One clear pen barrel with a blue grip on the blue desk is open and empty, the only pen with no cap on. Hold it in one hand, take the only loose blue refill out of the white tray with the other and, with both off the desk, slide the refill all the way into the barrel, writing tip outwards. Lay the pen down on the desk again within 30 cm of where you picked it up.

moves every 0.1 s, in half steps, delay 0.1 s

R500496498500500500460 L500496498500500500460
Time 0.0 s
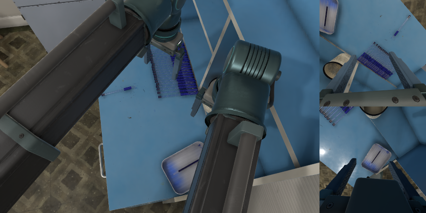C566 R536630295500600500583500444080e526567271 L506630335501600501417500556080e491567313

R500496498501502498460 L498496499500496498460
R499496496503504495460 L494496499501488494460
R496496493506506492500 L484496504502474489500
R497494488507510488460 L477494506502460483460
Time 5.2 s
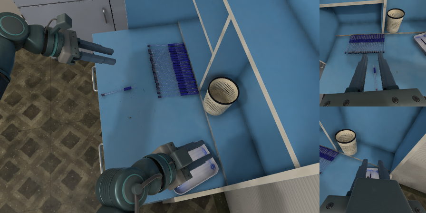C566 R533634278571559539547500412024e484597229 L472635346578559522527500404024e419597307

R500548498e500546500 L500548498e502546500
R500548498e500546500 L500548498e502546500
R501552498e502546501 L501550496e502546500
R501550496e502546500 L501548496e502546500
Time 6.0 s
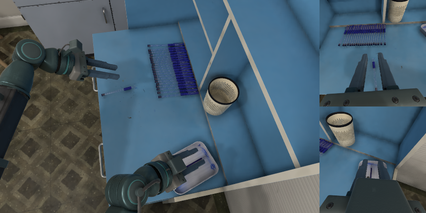C566 R533654278571559539547500412024e484617229 L472655346577560521527500404024e419617307

R500548498e500546500 L500548498e500546500
R500548498e500546500 L500546498e500546500
R500548498e500546500 L500548498e502546500
R500546498e500546500 L500546498e500546498
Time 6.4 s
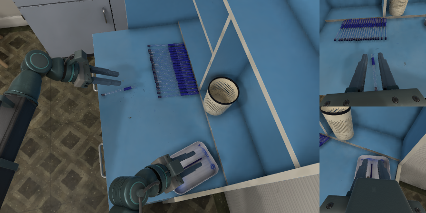C566 R533664278571559539547500412024e484627229 L472665346577559522527500404024e419627307

R500540498e498546499 L500538498e498546499
R500530498e497540497 L500528498e495540497
R500520498e498526499 L500518498e498526499
R500508498e500512500 L501508498e500512498
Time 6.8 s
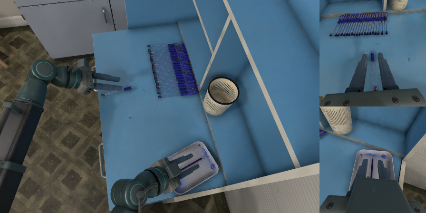C566 R533671278572557539547500412024e484635229 L472672346578558522527500404024e419635307

hold
L500496498
hold
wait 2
R501500498498500500500 L500498498
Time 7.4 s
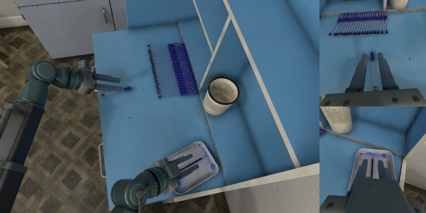C566 R533672278572557539547500412024e484636229 L472672346578558522527500404024e419636307

R501504496497500503500 L500504498499498504500
R499508496497500505500 L500508500499498506500
R499510496498500507500 L499508502499498506500
R501510498498500507500 L499508502499498506500
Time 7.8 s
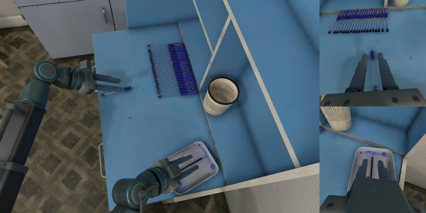C566 R533674278570560538547500412024e485636230 L471674347576561522528500404024e420636307

R501510498498500507500 L500510500498498509500
R500510498496500507500 L500510500498498509500
R499510496496500507500 L500510500498500507500
R500510498498500507500 L500508498498500507500
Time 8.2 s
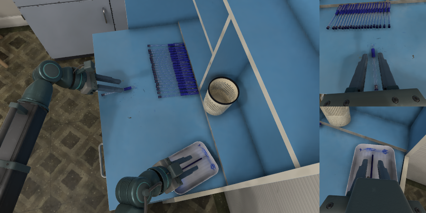C566 R533676278567564536547500412024e486636231 L472677347573565522529500404024e422636308

R501510498498500507500 L500510498498500507500
R500510498496500507500 L500510498498500509500
R500510498496500507500 L500510498498500509500
R500508498498500507500 L500508498498500507500
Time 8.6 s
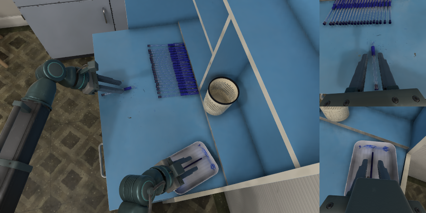C566 R533679278564569534547500412024e488636232 L471680347569570521529500404024e424636309

R501508498498500507500 L500508498498500507500
R500508498497500505500 L501508498499500506500
R500506498497500505500 L501504498499500506500
R500504498 L500502498
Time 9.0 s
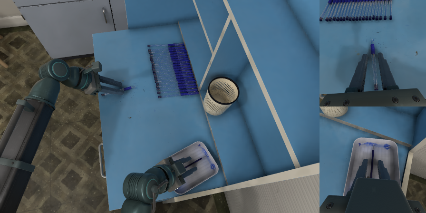C566 R533681278561572533547500412024e490636233 L472682347565573520529500404024e426636309

R501502498499500502500 L500500498500500502500
R501502498499500502500 L500500498500500502500
R500502498499500502500 L500502498499500504500
R500502498499500502500 L500502498
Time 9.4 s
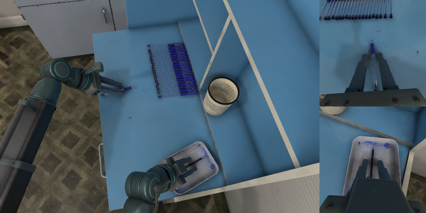C566 R533682278560574532547500412024e490636233 L472683347564574519529500404024e426636310

L500500498499500502500
R500496498 L500496498500500500500
hold
hold
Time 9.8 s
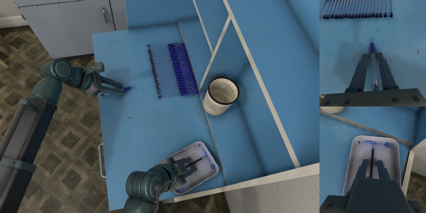C566 R533682278559574531547499412024e491636234 L472683347564575519529500404024e426636310

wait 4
R500498500
R500500500500500502500
R500502500
R500498498500500500500
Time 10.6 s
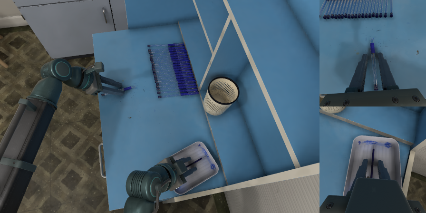C566 R533682278559574532547500412024e491635234 L472683347564575519529500404024e427635310

hold
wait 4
R499500496500500502476 L500496498500500500475
hold
hold
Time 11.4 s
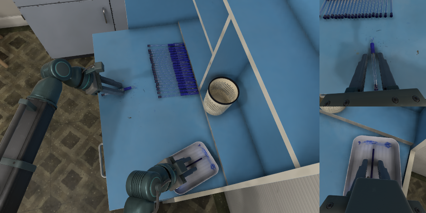C566 R533682278559574532548500412024e491635234 L472683347564575519529500404024e426635310

hold
hold
hold
hold
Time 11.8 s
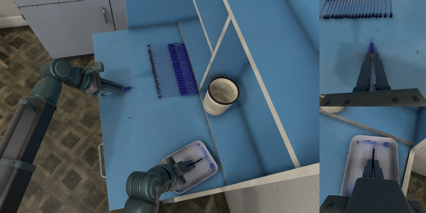C566 R533682278559574532547500412004e491636233 L472683347564575519529500404008e426636310

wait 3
R500498500500500500500
R502490500501498494500 L502490500501498496500
R502478500501494485500 L502480500499496488500
R501454504503488470500 L500464498499492478500
R497436515507484461500 L501452496497490470500
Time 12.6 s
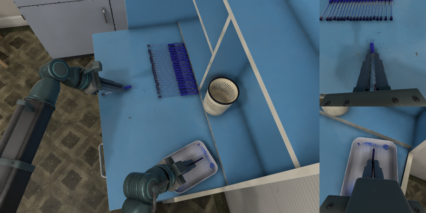C566 R533678279565568535551495414004e488636232 L472679347569569521532497405008e424636309

R487440548525486476500 L505444485492488465500
R479456583541490498500 L510444471483488463500
R475476603549494523500 L515456453472490470500
R474490605551498539500 L520472438462494478500
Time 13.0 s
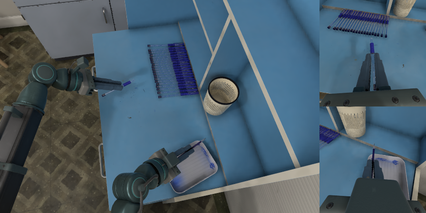C566 R529670294565554554557513419004e485636235 L473670342582554520537477410008e418636304

R474498599547502548500 L522484427457496486500
R475500594543504551500 L521490423454496490500
R478500588540506554500 L523492423455496494500
R478498581536508557500 L523492423456498496500
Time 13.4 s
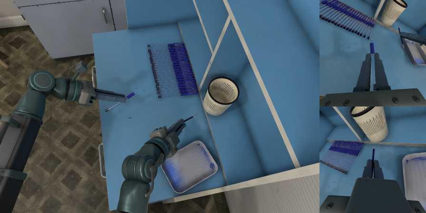C566 R524670314547555569541556428004e490636246 L478668327586551506537447423008e420636297

R478498571531510554500 L524492426456498498500
R478498561525510552500 L524494437461498499500
R475500543518510543500 L527496459472500503500
R473500525512508532500 L527500483484500504500
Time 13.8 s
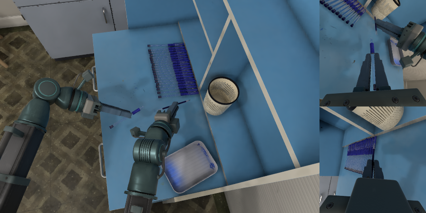C566 R519671327532555577510579439004e494636255 L484667314586550494537428441008e424636293

R475502508504504518500 L520500497493500504500
R481502498 L513500503
L507498502
hold
